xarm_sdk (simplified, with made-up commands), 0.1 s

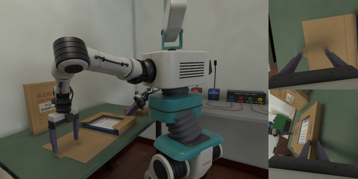R 396 115 44, -8 83 -56, 33 -51 -80, 29. L 214 542 43, 9 3 -100, 53 -85 2, 107. Base. Camera -534 579 407, 86 -49 -17, -50 -87 -3
right.set_servo_cartesian([395.6, 114.9, 43.7, -125.1, -13.4, 14.5])
right.set_gripper_position(192)
left.set_servo_cartesian([213.7, 542.4, 43.1, 178.6, -5.1, 32.4])
left.set_gripper_position(713)
base.move(0.0, 0.0, 0.0)

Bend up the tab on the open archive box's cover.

right.set_servo_cartesian([394.7, 116.0, 37.5, -126.1, -13.3, 14.8])
right.set_gripper_position(187)
left.set_servo_cartesian([212.4, 543.5, 42.2, 178.9, -4.9, 32.3])
base.move(-0.2, 0.0, 0.0)
